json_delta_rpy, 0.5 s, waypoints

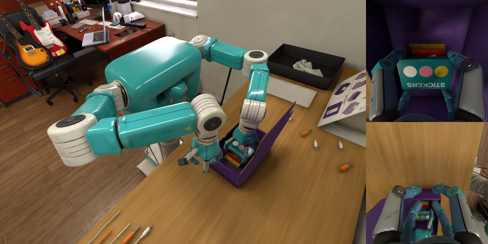R 472 -208 170, 0 0 -100, -68 74 0, 32, tips 0 -23 123, 23 0 123, 0 23 123, -22 0 123. L 505 -8 49, 0 -2 -100, 73 68 -1, 100, tips 0 58 124, 57 0 124, 0 -56 123, -55 0 123. Base. Camera 642 -446 672, -50 47 -73, 73 68 -6

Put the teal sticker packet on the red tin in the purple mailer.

{"right": {"position": {"x": 0.3, "y": 0.1, "z": 0.0}, "thumb": {"thumb_x": 0.0, "thumb_y": 0.3, "thumb_z": 0.2}, "index": {"index_x": 0.3, "index_y": 0.0, "index_z": 0.3}, "middle": {"middle_x": 0.0, "middle_y": 0.0, "middle_z": 0.4}, "ring": {"ring_x": -0.1, "ring_y": 0.0, "ring_z": 0.3}}, "left": {"position": {"x": 0.1, "y": 0.7, "z": -1.7}, "rotation": {"roll": -0.1, "pitch": 0.1, "yaw": 0.0}, "grip": 0.89, "thumb": {"thumb_x": 0.0, "thumb_y": 4.7, "thumb_z": -1.1}, "index": {"index_x": 5.9, "index_y": 0.0, "index_z": -0.2}, "middle": {"middle_x": 0.0, "middle_y": -7.3, "middle_z": -0.1}, "ring": {"ring_x": -7.2, "ring_y": 0.0, "ring_z": -0.1}}}
